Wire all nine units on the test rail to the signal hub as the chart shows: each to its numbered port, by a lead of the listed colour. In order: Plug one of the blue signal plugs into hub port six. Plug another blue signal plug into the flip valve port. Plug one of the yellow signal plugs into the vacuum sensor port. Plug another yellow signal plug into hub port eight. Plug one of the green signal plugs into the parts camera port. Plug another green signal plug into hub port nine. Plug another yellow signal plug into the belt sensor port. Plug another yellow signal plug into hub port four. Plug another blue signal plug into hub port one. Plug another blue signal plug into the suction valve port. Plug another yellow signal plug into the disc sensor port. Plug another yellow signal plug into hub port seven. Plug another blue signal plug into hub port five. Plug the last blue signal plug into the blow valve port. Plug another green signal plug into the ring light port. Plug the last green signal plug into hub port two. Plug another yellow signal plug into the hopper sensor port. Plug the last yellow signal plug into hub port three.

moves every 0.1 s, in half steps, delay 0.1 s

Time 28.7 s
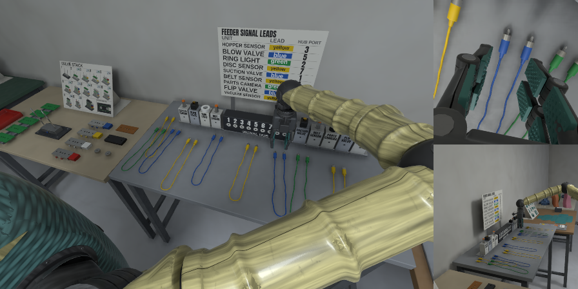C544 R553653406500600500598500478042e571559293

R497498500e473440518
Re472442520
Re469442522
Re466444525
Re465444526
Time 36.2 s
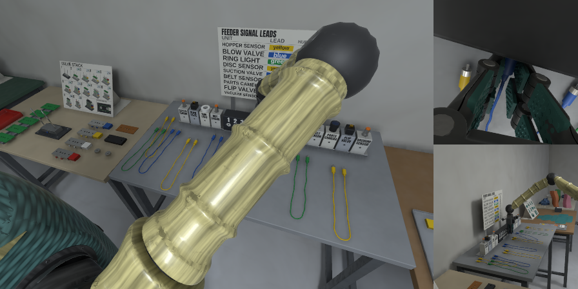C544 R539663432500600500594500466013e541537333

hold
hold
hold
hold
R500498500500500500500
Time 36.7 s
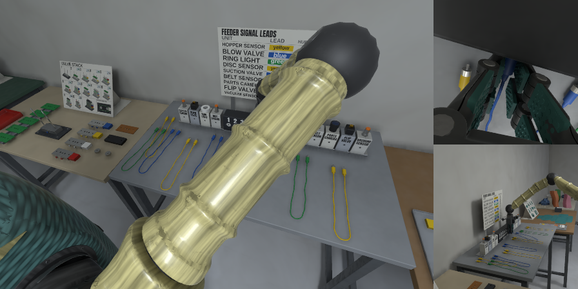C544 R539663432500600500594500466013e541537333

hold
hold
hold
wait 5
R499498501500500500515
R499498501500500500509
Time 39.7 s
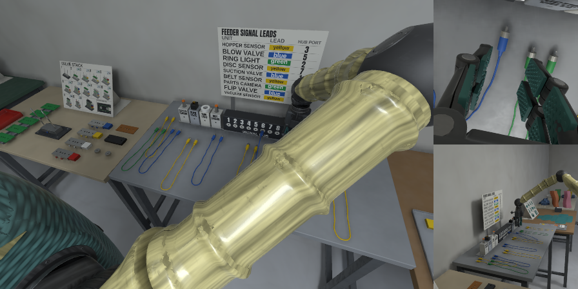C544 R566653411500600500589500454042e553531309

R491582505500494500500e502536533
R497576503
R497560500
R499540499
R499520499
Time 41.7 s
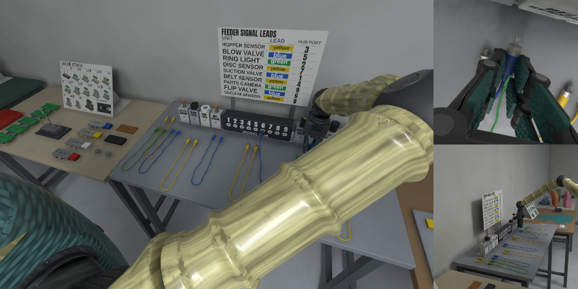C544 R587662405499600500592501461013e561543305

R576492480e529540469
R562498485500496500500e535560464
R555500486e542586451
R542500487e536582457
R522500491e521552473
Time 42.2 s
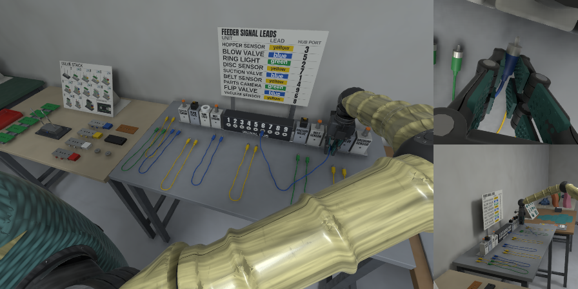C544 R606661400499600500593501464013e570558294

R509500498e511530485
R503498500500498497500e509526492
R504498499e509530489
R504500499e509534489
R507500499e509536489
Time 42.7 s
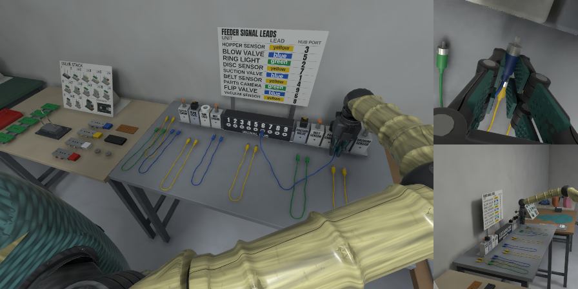C544 R609661399500600500593500464013e574569289

R512502495e509536486
R509504498e509546486
R498504507500496500500e509566489
R498502507e509580492
R510498496500500500500e508580485
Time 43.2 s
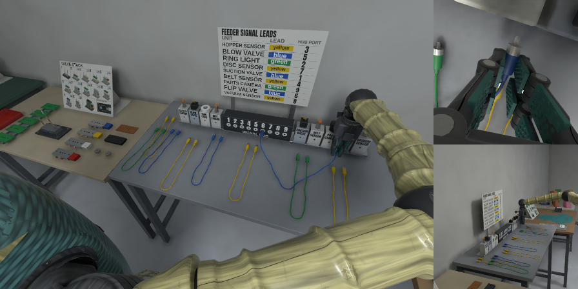C544 R611662400500600500594500466013e576581286

R519496486500504500500
R515498487
R504498496
Re500530494
Re500530494
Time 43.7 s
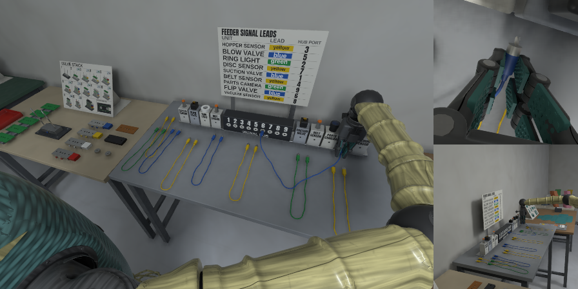C544 R614662398499600500593501464013e577591284

Re500532494
hold
hold
Re502532493
Re502532493
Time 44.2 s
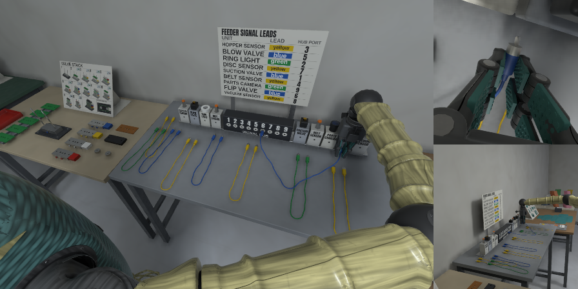C544 R614662398499600500593500464013e577591284

hold
R495496497501500499500
R481490479503500497500
R467480460507500496500
R455472444516500494500
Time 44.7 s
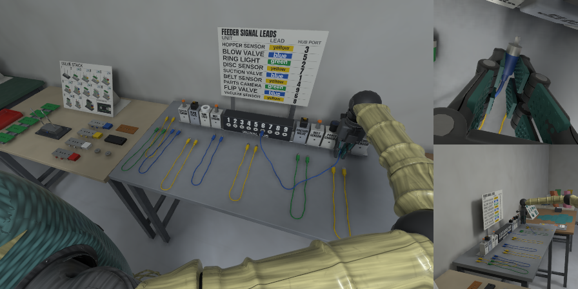C544 R612661395501600501593499464013e578591281

R447468435522500494500
R444468432524500494500
R446468433524500494500
R447468435523500493500
R447470437523498493500
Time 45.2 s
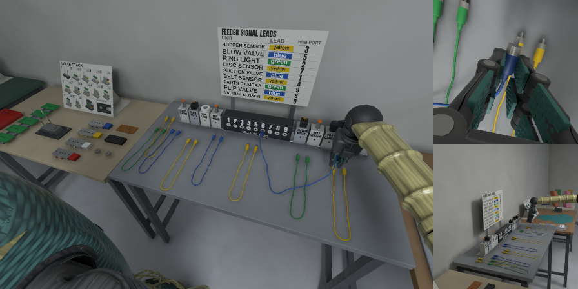C544 R598653378509597522593500464013e580590249

R454474445520498495500
R464480457516500497500
R480490478509500498500
hold
R499500501
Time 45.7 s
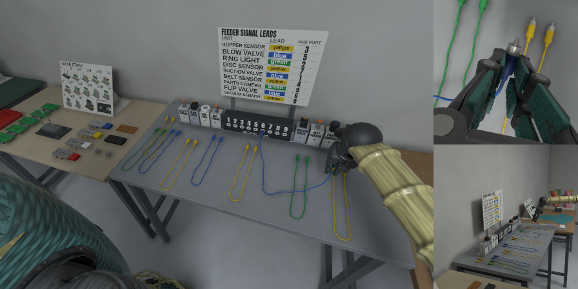C544 R589648367513593536594500465013e576592226

hold
hold
R497498500
R497498500
R497498500
hold
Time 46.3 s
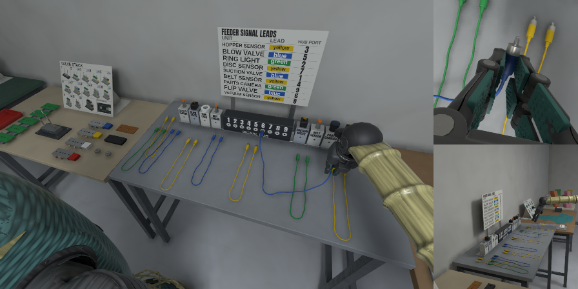C544 R589648367513593535594500465013e576592226

hold
hold
R497498500
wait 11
R497500503
hold
hold
hold
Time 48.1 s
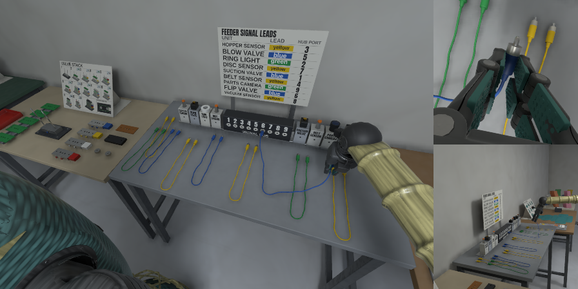C544 R589648367513593535594500465013e576591226

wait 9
R496498501
hold
hold
hold
hold
hold
hold
hold
R499500501
hold
hold
hold
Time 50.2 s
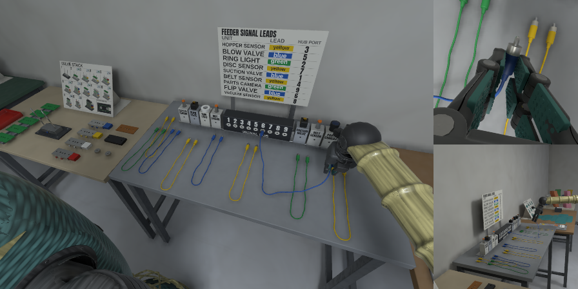C544 R588648367513593535594500465013e576591227

Re500476500
Re497458503
Re500454503
Re500464503
Re499472501
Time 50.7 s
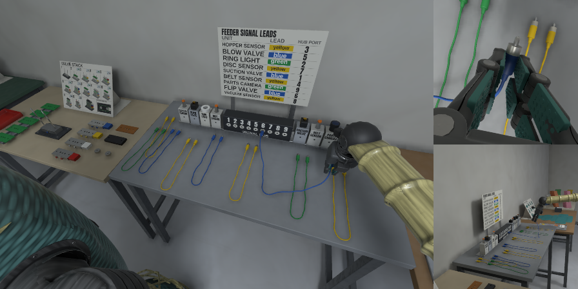C544 R588648367513593535594501465013e576585227

Re500476500
Re500474503
Re500470503
Re501466504
Re500462506
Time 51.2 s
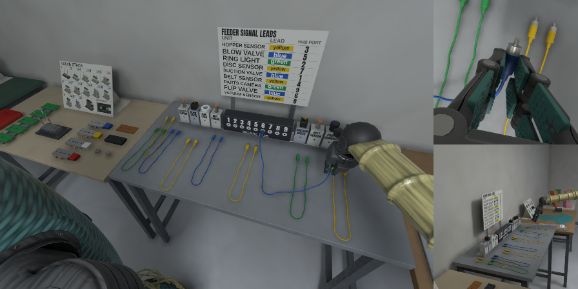C544 R588648367513593535594500465013e576577228

R497498500500500500500e501456507
Re501446510
Re501430516
Re500400527
Re493318568
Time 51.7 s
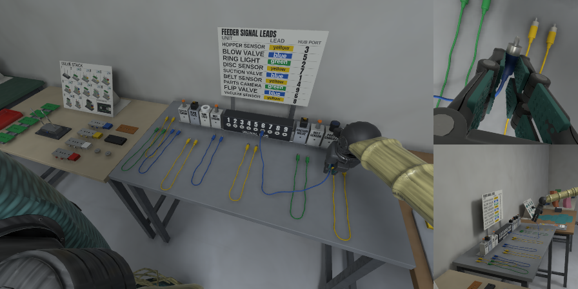C544 R588647367513593535594501465013e577563230

Re471254612
Re376252619
Re372268590
Re373302565
Re378356544
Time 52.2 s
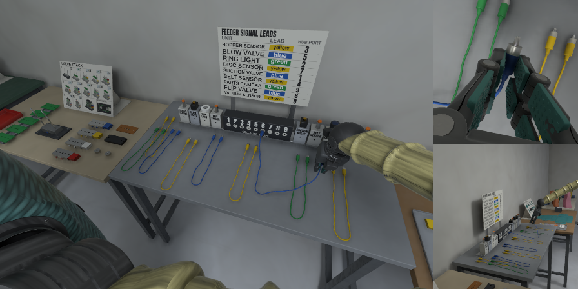C544 R583651372510593536595502468013e577545243

Re388408533
hold
hold
hold
hold
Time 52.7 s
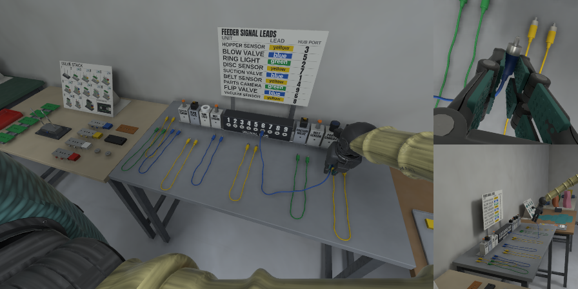C544 R589648367513593535593500464013e573529245

R484486525515498505500
R477476553528496510500
R481468560534496508500
R488464559537496505500
R493458558538498504500
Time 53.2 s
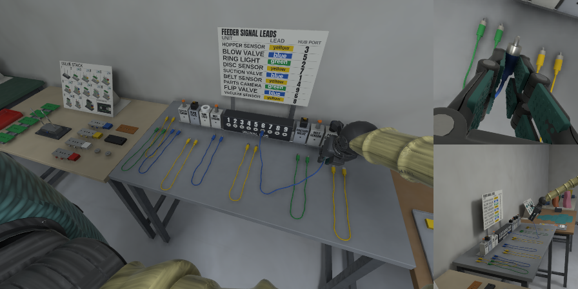C544 R585643377508585552594512468013e574534242

R495454555538498501500
R497450551537498499500
R499444549537500499500
R497442545537500499500
R491444541537498502500
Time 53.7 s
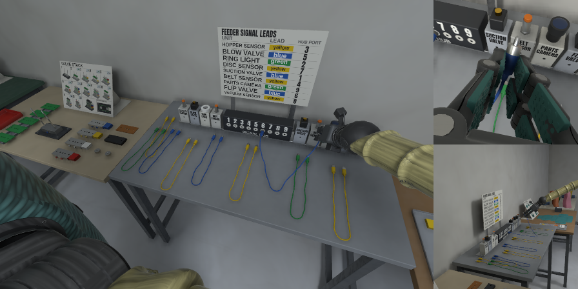C544 R585630392506563577594522474013e576543238

R478446533535494509500
R467452526529490514500
R462470518516488515500
R467488505506490513500
R472494501501492513500
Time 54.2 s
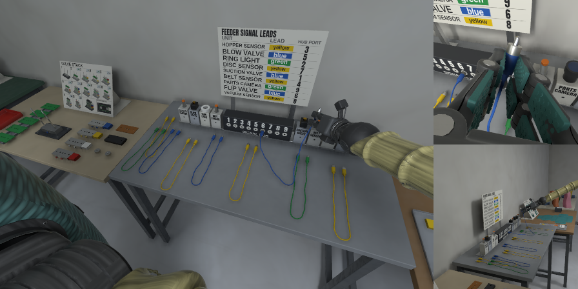C544 R579619399495543590593536488013e576543238

R469498498498492513500e478402562
R465500497495490515500e475412565
R455510492490486519500e466402584
R454520488483482523500e454394608
R461528484477482523500e449406618
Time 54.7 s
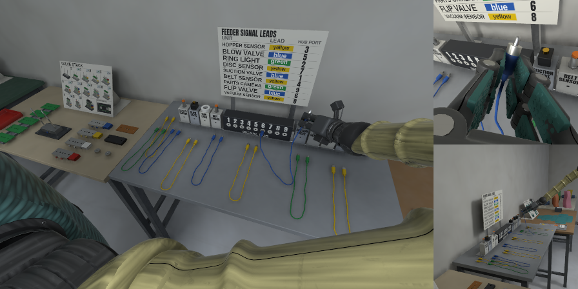C544 R569620397480545587587550494013e569517255

R473534481475484520500e449422620
R478538482472486517500e448438622
R483540481468486512500
R490542480467488508500
R500542479467488505500
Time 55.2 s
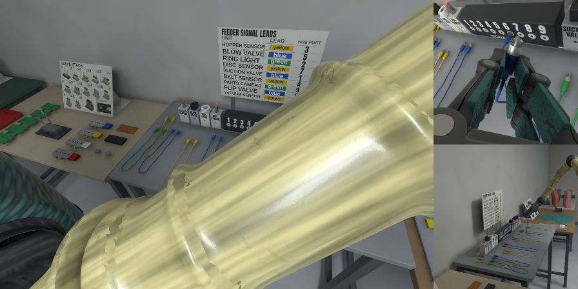C544 R563630391461560569578561491013e556497286

R511546477464490502500
R521546479465492499500
R528544480465492497500
R535542479465492491500e449516605
R545540481467494487500e449524602
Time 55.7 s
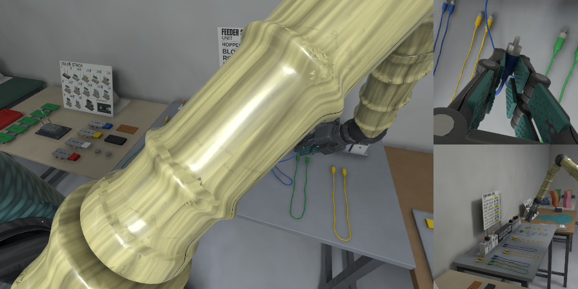C544 R569641385455578543579557478013e544496313

R557540486467496484500
R569538490469496480500
R577536493472498477500
R587534498475498474500
R591530502478498472500e471556569
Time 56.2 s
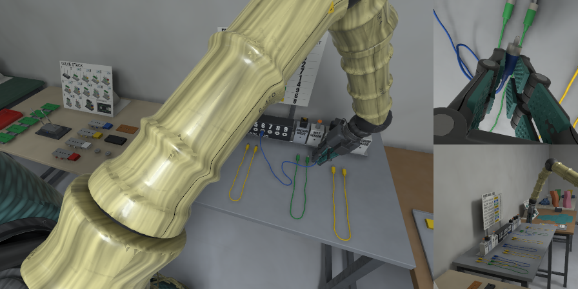C544 R587651382468593517588536467013e533505337

R594524510482500468500e471556564
R598518514485500465500e476558554
R603514516486500464500e483560547
R589516525490500471500e491562538
R557524543495500483500
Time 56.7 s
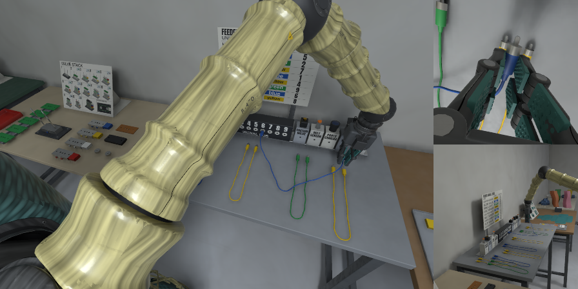C544 R613657385495600501593505465013e527522353

R530528551
R517524546
R511516530
R505506514
hold
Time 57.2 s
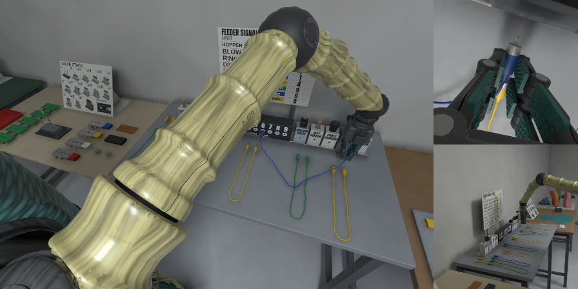C544 R620663396500600499593500465013e528536358

hold
hold
hold
R500500503
R501498507
R504498510
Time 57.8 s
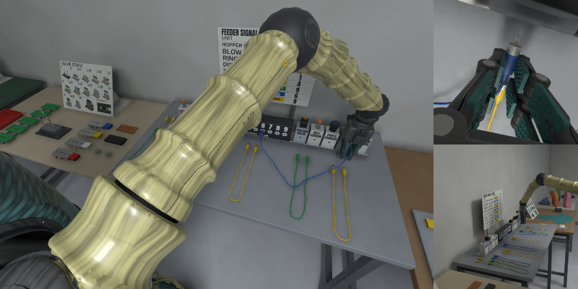C544 R620663396500600500593500464013e528536358

R504498510
R504498510
R502496511
R502498511
R502498511
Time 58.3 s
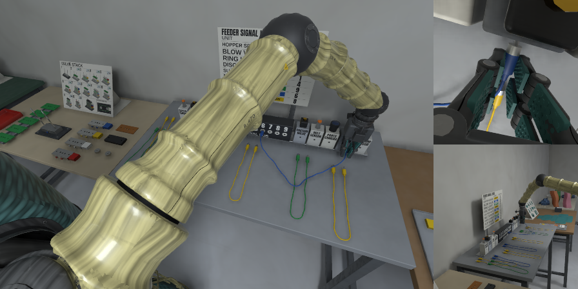C544 R621663399500600500593500464013e529539358

R504498510
R505498512
R505498512
R506498513
hold
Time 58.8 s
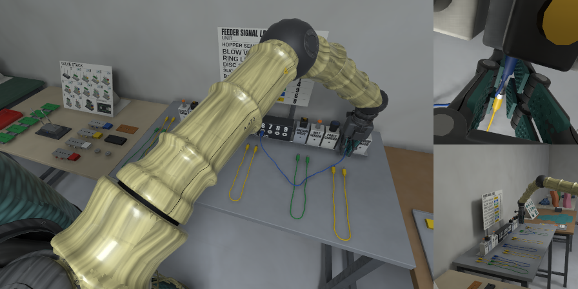C544 R621663401499600499594500465013e529541358

R504498504
R501498499
R500498497
hold
hold
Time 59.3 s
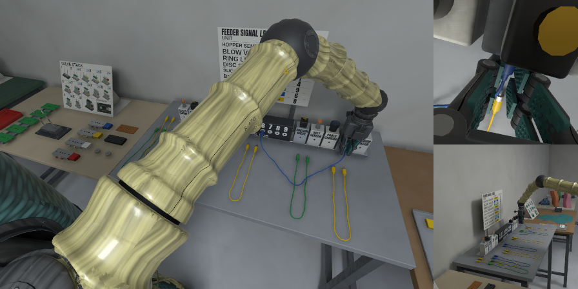C544 R622663402500600500594500465013e529541358

R501498499500500500514
R501498499500500500509
hold
R497498500
hold
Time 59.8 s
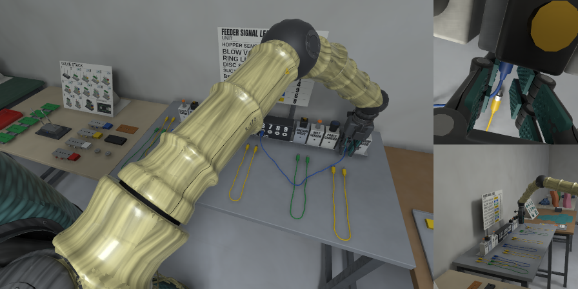C544 R622663402500600500594500465023e530541358

hold
R497488497
R496466490e489470502
R492452473500500500520e485450498
R485454447
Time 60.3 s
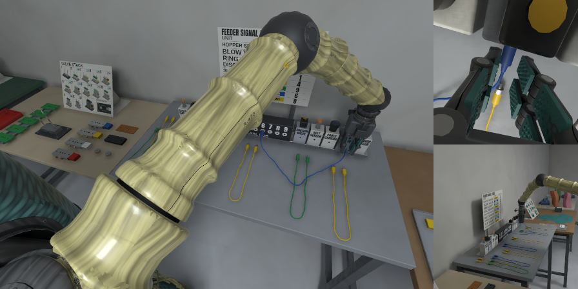C544 R622658400500600500594500465023e529538358

R484470425
R486482421
R489496427
R492500443e501472486
R492498464e499486493
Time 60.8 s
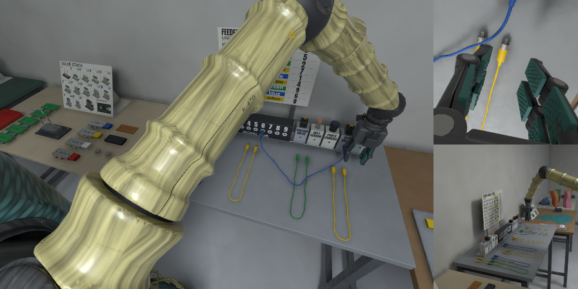C544 R618653381500600501594500465042e528521352

R495498486
hold
hold
hold
R497498500
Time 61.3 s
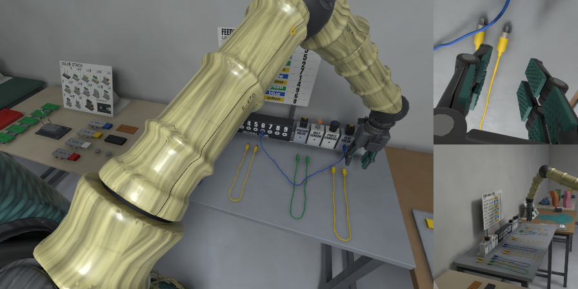C544 R618653378500600500594500465042e528519351

R497502500500500500485
R491530502
R487560504
R490578501
R496576501e515550511
R497562500e512544508
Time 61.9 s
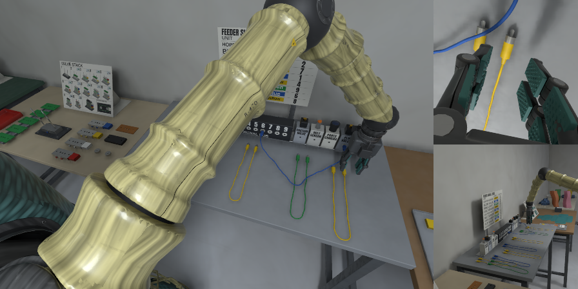C544 R616664379500600500594500465040e530526353

R499540499e508530503
R499518499
hold
hold
R497498500500500500473
hold
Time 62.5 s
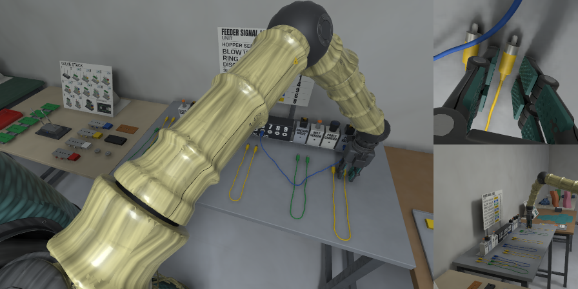C544 R616674379500600500594500465027e532533354

hold
hold
R499494501
R499470501
R501446501
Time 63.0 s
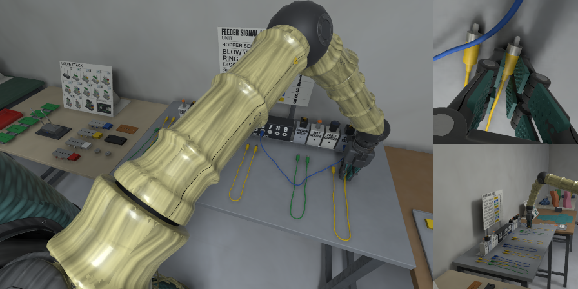C544 R616673379500600500594500465013e532533354

R519434512
R541438528
R563470543
R574502549e531574499
R566516541
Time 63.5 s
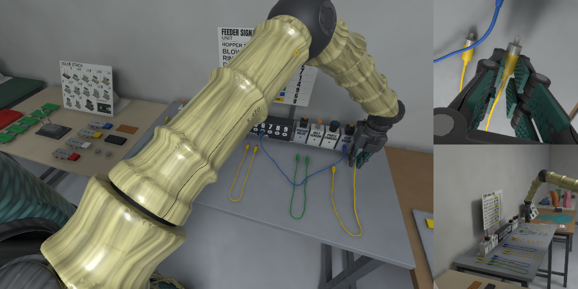C544 R624660384499600500594500465013e533531353

R546512531
R522504515
hold
hold
hold
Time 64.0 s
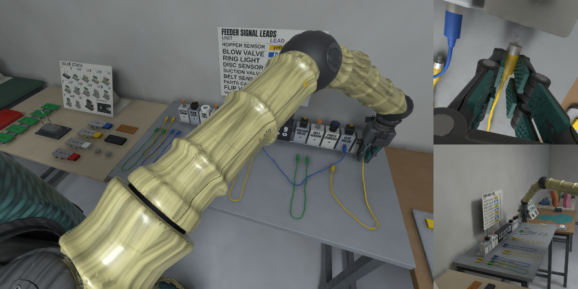C544 R634662391499600500594500465013e538544352

hold
hold
R500498500
hold
R500500500
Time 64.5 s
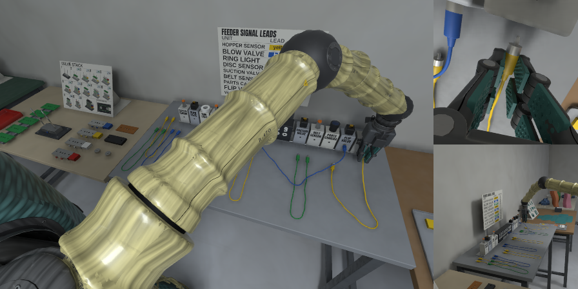C544 R635662391500600500594500465013e538544351

hold
hold
hold
hold
hold
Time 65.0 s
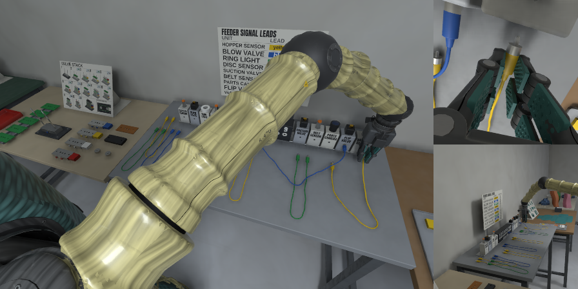C544 R635663391499600500594500465013e538545351

hold
hold
R498498504
R500498508
R499498511
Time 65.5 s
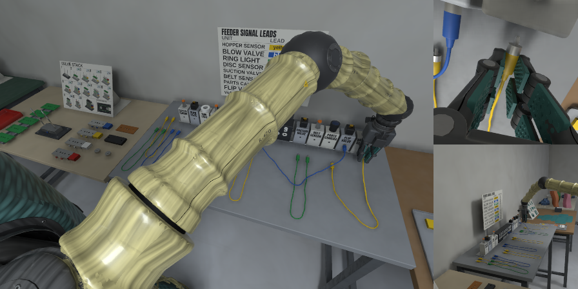C544 R635663392499600500594500465013e538545351

R502498511
R502496511
R502498511501500499500
R502498511
R502498511
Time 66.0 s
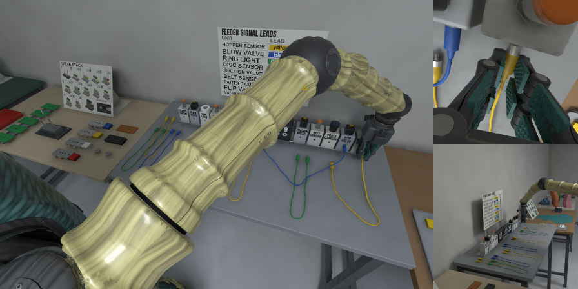C544 R635663395500600500594500465013e539547352

R505498514
R508498515
R509498513
hold
R503498503
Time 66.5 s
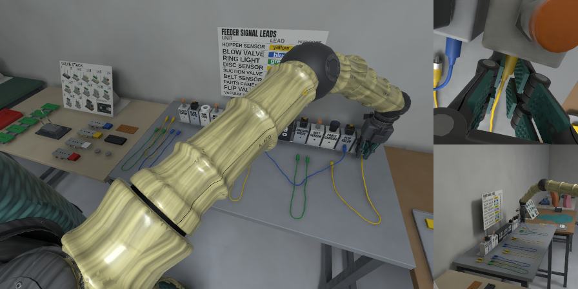C544 R636663397499600499594501466013e539550352

R501498499
hold
R501498499
hold
R501498499
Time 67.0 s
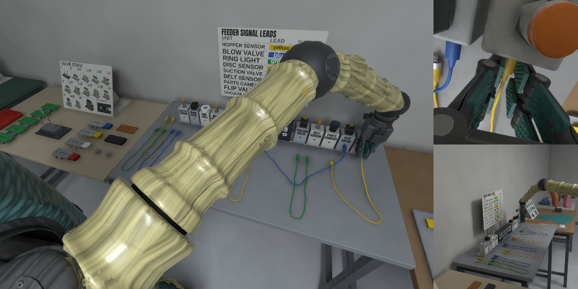C544 R636663397499600500594501465013e539549352

hold
hold
hold
hold
hold
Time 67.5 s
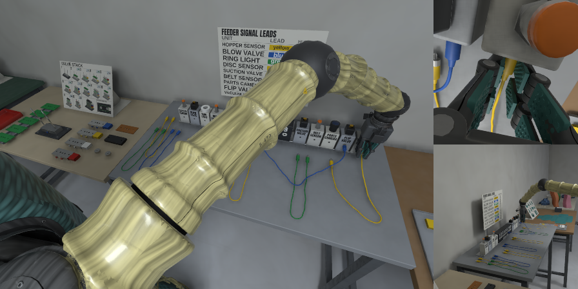C544 R636663397499600500594501465013e539549352

hold
hold
hold
hold
hold
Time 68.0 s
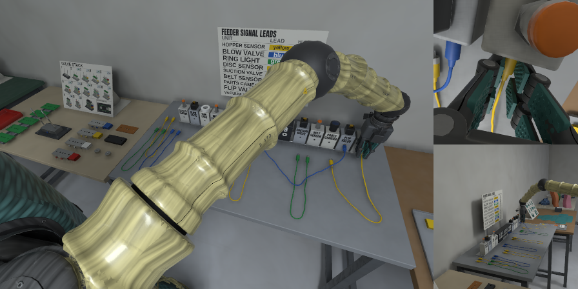C544 R636663397499600500594501465013e539549352

hold
hold
hold
hold
R500498500500500500500
